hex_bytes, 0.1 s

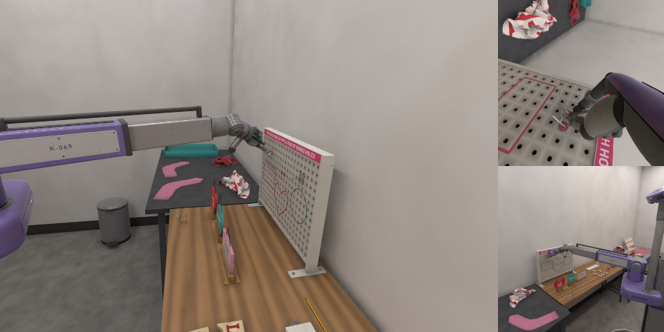R 79 229 1063, 83 50 24, -26 -3 96, 13, tips 23 42 120, 21 58 122, 4 83 123, -8 25 75, -17 29 66. Base. Camera 567, 2 29 96, 100 -6 0

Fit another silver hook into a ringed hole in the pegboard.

82F80280D800800800FFF800800800800800800800800800800800800800800800800800800
